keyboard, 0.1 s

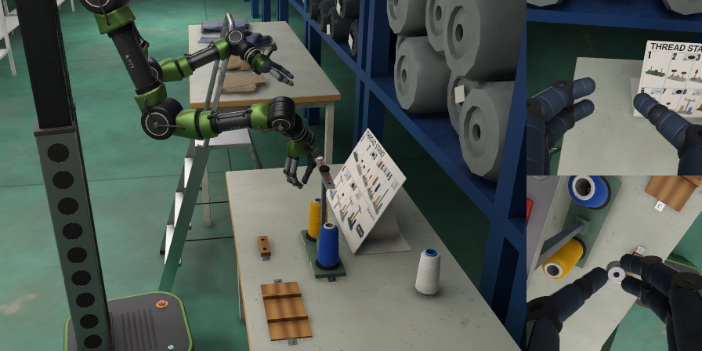R 96 779 1560, 0 100 -1, -78 0 -63, 11, tips 0 -15 145, 12 14 147, -12 13 147. L 81 638 2100, 82 57 4, 6 -1 -100, 36, tips 0 27 146, 12 -26 146, -12 -26 147. Base. Camera 1802, -1 44 90, 100 2 0

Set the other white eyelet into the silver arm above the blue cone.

R> d16 r13 s9 x11
